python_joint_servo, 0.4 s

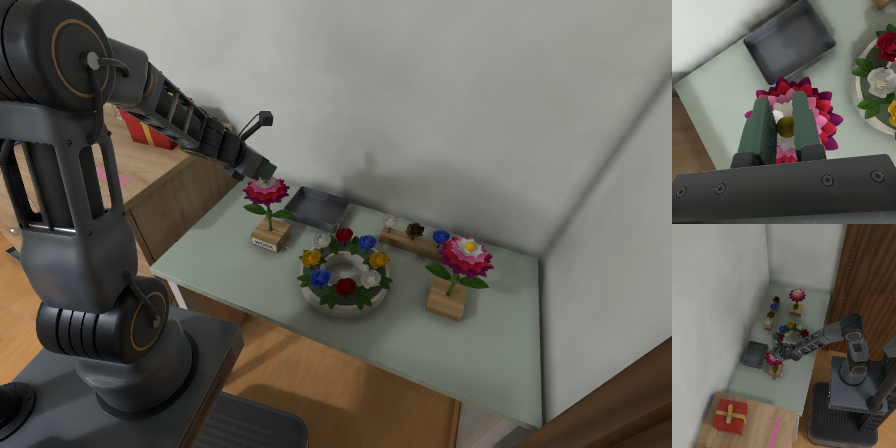R joints -7 10 128 -83 26 -70, 513 -22 240, 61 -35 -71, -50 -86 -1, 18. Torso joints 511. Camera -111 -340 720, 71 16 -69, 26 -96 5
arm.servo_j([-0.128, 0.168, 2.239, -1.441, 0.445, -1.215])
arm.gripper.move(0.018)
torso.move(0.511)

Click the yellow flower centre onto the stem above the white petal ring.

arm.servo_j([-0.128, 0.177, 2.240, -1.461, 0.444, -1.192])
arm.gripper.move(0.000)
